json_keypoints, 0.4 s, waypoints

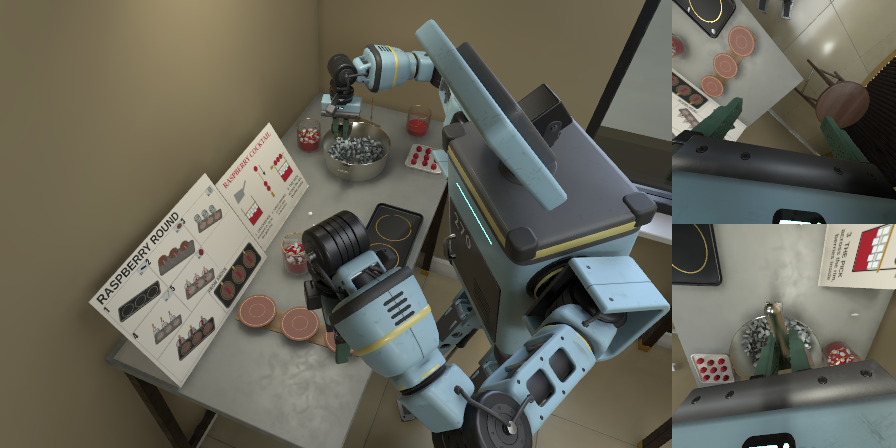R 250 -575 1042, 2 6 -100, 94 -34 0, 15. L 440 180 1248, 0 0 -100, 1 100 0, 110. Base. Camera 542 608 1970, -16 -66 -74, -98 22 1
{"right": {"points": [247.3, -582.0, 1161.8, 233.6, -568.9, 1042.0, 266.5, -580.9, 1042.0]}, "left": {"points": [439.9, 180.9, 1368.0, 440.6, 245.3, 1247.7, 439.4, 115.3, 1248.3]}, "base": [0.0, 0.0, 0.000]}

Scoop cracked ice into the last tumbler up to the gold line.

{"right": {"points": [197.8, -610.5, 1189.8, 202.1, -568.9, 1076.8, 220.9, -575.6, 1076.9]}, "left": {"points": [439.7, 180.8, 1368.1, 440.5, 245.3, 1247.8, 439.3, 115.3, 1248.4]}, "base": [-0.2, -0.1, 0.000]}
